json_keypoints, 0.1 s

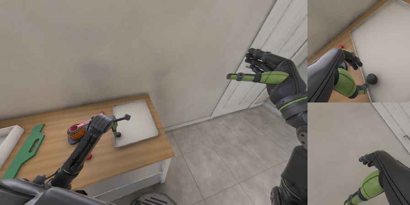R 455 -163 499, 58 81 -2, 77 -54 35, 96, tips 15 -12 123, 21 106 124, 4 106 125, -13 107 122, -28 104 102. L 394 329 80, 0 0 -100, -82 -57 0, 44, tips 15 -17 124, 24 -77 125, 7 -77 125, -10 -40 66, -21 -39 60. Base. Camera 103 20 620, 72 17 -67, 23 -97 0
{"right": {"points": [385.4, -260.5, 501.3, 410.8, -131.6, 478.9, 499.6, -194.3, 519.6], "thumb": [14.9, -12.0, 123.1], "index": [21.1, 105.7, 124.2], "middle": [3.9, 106.3, 125.3], "ring": [-12.5, 106.7, 121.6], "little": [-28.2, 104.4, 102.2]}, "left": {"points": [394.4, 329.1, 200.4, 367.8, 310.7, 80.4, 420.8, 347.3, 80.3], "thumb": [15.0, -17.3, 124.4], "index": [23.6, -76.9, 125.3], "middle": [6.6, -76.5, 125.2], "ring": [-9.7, -40.2, 66.1], "little": [-21.5, -39.2, 59.7]}, "base": [0.0, 0.0, 0.000]}

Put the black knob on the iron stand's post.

{"right": {"points": [385.4, -260.6, 501.2, 410.9, -131.7, 479.0, 499.6, -194.4, 519.5]}, "left": {"points": [394.1, 325.4, 180.3, 367.3, 306.8, 60.4, 420.6, 343.5, 60.2], "thumb": [15.1, -17.0, 124.4], "index": [23.5, -77.0, 125.3], "middle": [6.6, -76.7, 125.2], "ring": [-9.7, -40.3, 66.5], "little": [-20.9, -39.3, 59.3]}, "base": [0.1, -0.1, 0.000]}
